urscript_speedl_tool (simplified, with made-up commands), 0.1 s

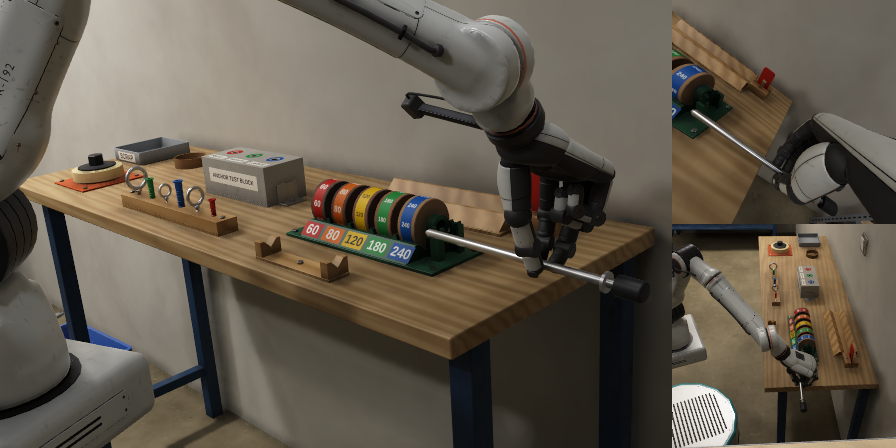R 223 354 919, -1 100 1, 75 0 67, 6, tips 21 54 176, 34 81 177, 9 81 178, -14 60 80, -31 59 72. Base. Camera 417, -3 30 95, 100 9 0

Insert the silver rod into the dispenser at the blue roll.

speedl(in_tool([-0.012, 0.144, 0.020, 0.00, 0.00, 0.00]), a=5)
rq_move(255)
set_thumb([0.000, 0.000, 0.000])
set_index([0.000, 0.000, 0.000])
set_middle([0.000, 0.000, 0.000])
set_ring([0.000, 0.000, 0.000])
set_little([0.000, 0.000, 0.000])
set_base([0.000, 0.000, 0.00])
